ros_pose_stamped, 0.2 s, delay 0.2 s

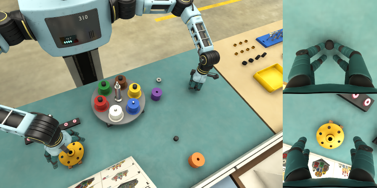R 491 -200 87, 0 0 -100, -43 90 -1, 112, tips 18 -66 131, 19 66 131, -19 66 131, -19 -66 131. L 415 509 18, 0 0 -100, 77 -64 0, 19, tips 19 16 131, 19 -19 131, -19 -16 131, -19 16 131. Base. Camera 751 -51 783, -45 29 -84, 44 89 7
right_pose: {position: {x: 0.4909, y: -0.1995, z: 0.0874}, orientation: {x: -0.219, y: 0.976, z: -0.002, w: 0.001}}
right_gripper: {position: 0.1117}
right_thumb: {thumb_x: 0.0184, thumb_y: -0.0659, thumb_z: 0.1311}
right_index: {index_x: 0.0186, index_y: 0.0661, index_z: 0.1312}
right_middle: {middle_x: -0.0186, middle_y: 0.0659, middle_z: 0.1313}
right_ring: {ring_x: -0.0186, ring_y: -0.0659, ring_z: 0.1312}
left_pose: {position: {x: 0.4148, y: 0.5086, z: 0.0182}, orientation: {x: 0.906, y: 0.424, z: 0.000, w: 0.000}}
left_gripper: {position: 0.0189}
left_thumb: {thumb_x: 0.0186, thumb_y: 0.0163, thumb_z: 0.1313}
left_index: {index_x: 0.0186, index_y: -0.0188, index_z: 0.1313}
left_middle: {middle_x: -0.0186, middle_y: -0.0157, middle_z: 0.1308}
left_ring: {ring_x: -0.0186, ring_y: 0.0162, ring_z: 0.1309}
base: {forward: 0.0000, left: 0.0000, turn_left: 0.000}

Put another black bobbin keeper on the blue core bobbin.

right_pose: {position: {x: 0.4910, y: -0.1994, z: 0.0873}, orientation: {x: -0.220, y: 0.976, z: -0.002, w: 0.001}}
right_gripper: {position: 0.1114}
right_thumb: {thumb_x: 0.0184, thumb_y: -0.0658, thumb_z: 0.1309}
right_index: {index_x: 0.0186, index_y: 0.0661, index_z: 0.1313}
right_middle: {middle_x: -0.0186, middle_y: 0.0658, middle_z: 0.1313}
right_ring: {ring_x: -0.0186, ring_y: -0.0658, ring_z: 0.1313}
left_pose: {position: {x: 0.4147, y: 0.5084, z: 0.0366}, orientation: {x: 0.906, y: 0.424, z: 0.000, w: 0.000}}
left_gripper: {position: 0.0027}
left_thumb: {thumb_x: 0.0188, thumb_y: 0.0115, thumb_z: 0.1294}
left_index: {index_x: 0.0186, index_y: -0.0100, index_z: 0.1283}
left_middle: {middle_x: -0.0186, middle_y: -0.0092, middle_z: 0.1288}
left_ring: {ring_x: -0.0186, ring_y: 0.0096, ring_z: 0.1289}
